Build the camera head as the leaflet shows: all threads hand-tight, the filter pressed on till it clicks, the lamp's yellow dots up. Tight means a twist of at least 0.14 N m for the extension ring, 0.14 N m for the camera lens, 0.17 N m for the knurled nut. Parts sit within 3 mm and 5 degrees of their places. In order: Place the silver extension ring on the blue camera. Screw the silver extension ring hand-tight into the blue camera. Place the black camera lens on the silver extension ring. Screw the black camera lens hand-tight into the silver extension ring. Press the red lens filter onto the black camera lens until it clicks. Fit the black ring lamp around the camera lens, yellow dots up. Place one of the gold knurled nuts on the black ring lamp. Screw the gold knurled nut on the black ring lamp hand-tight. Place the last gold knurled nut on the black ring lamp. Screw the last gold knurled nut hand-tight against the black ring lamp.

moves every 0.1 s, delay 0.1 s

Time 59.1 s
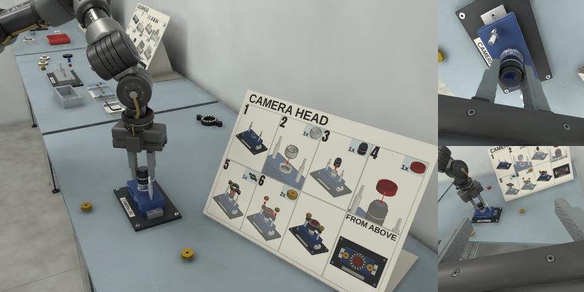C527 R427559357570530565566506426110e331576298 L461628463500600500596500473029e426532510

L500500501500560500500e500500500
L500500501500559500500e500500499
L501500501500559500500e499499499
L501500501500559500500e500500500
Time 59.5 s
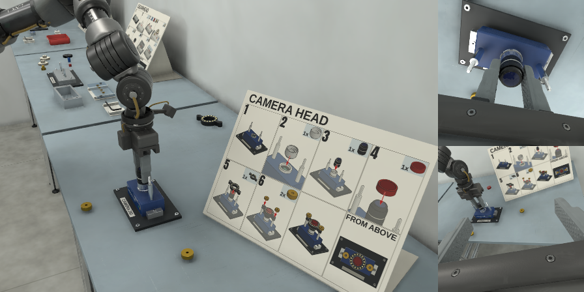C527 R427559357570530565566506426110e331576298 L461628463500600500540500409029e426532509

L501500501500560499500e501501500
L501500500500561500500e500499500
L501500500500560500500e500500500
L501500500500560499500e500501501
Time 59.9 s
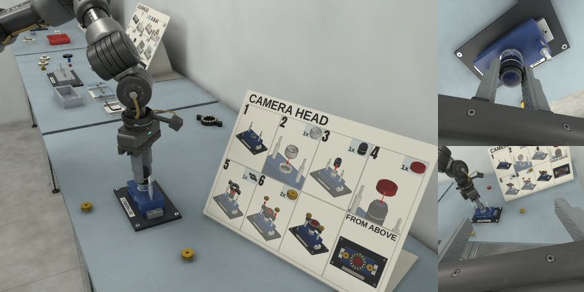C527 R427559358570530565566506426110e331576298 L461628463500600500455500411029e426532509

L501500500500560500500
L501500500500560500500e499498500
L500500500500560500500e501501502
L500500500500560500500e500500501
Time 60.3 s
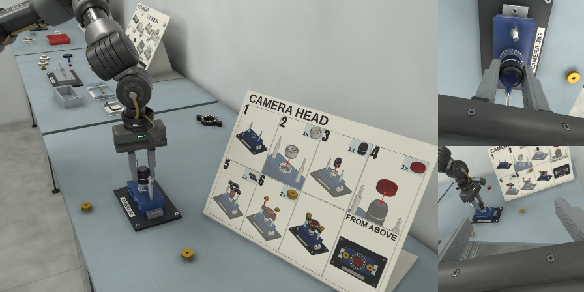C527 R427559357570530565566506426110e331576298 L461628463500600500403500478029e426532509

L500500500500560500500e500500500
L500500500500556500500
L500500500500535500500e500500501
L500500500500513500500
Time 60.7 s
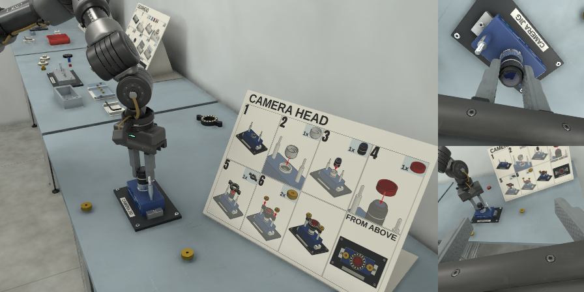C527 R427559358570530565566506426110e331576298 L461628463500600500417500556029e426531509

hold
hold
L500500500500501500515
L500500500500501500509
hold
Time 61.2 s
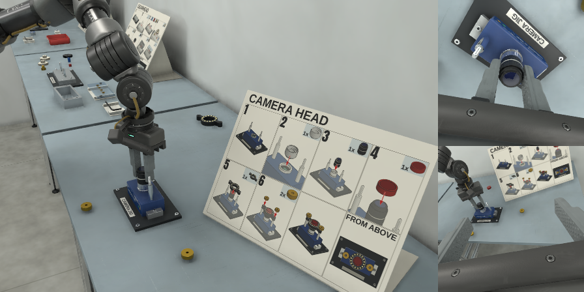C527 R427559358570530565566506426110e331576298 L461628463500600500420500560029e426532509

hold
hold
hold
L500498500500498500500
L500490500500491500500
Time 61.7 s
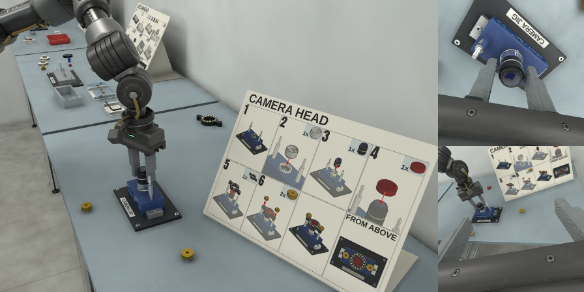C527 R427559358570530565566506426110e331576298 L461628463500600500420500560038e426532509

L500480500499483500500
L501474502499473499500
L504474505499465498519
L515482514496461494500
